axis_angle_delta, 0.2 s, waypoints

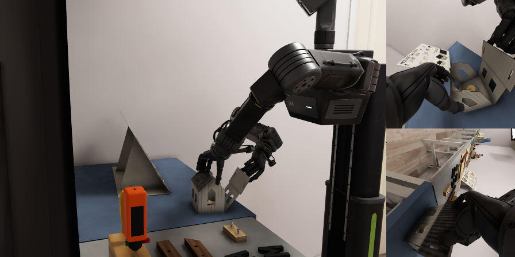R 308 -36 98, 81 -5 -58, 6 100 0, 42, tips 13 2 99, 13 76 100, 5 37 63, -9 34 56, -18 33 50. L 430 6 126, 4 -21 -98, -17 96 -22, 63, tips 12 -2 104, 17 -79 105, 3 -77 105, -10 -77 102, -23 -77 91. Base. Camera 792 1138 487, -25 -95 -17, -97 25 1

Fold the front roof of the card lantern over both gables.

right position: 5.7 -0.3 2.5; rotation: 0.10 0.99 0.08 6.6; thumb: -0.1 0.0 -0.1; index: 0.0 0.0 0.0; middle: 0.0 0.0 -0.1; little: -0.1 0.0 0.0
left position: -0.1 0.1 -0.2; rotation: 0.97 0.17 -0.17 0.5; gripper: 6.1; thumb: 0.0 0.0 0.0; index: 0.1 0.5 0.1; middle: 0.0 0.0 0.0; ring: 0.0 0.0 0.0; little: 0.0 -0.1 -0.1
base: 0.0 0.0 0.0
